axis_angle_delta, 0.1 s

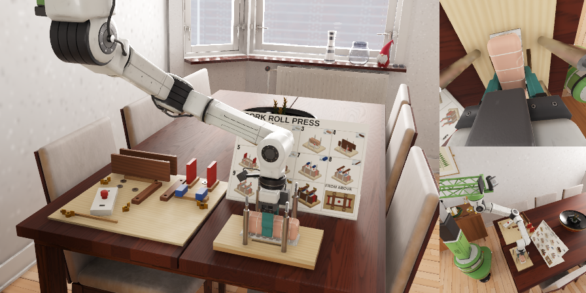R 684 -274 55, 0 0 -100, -96 -28 0, 49. Base. Camera -343 -820 694, 77 54 -33, 58 -82 2

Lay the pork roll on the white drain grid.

position: 0.0 0.0 0.0; gripper: 6.8
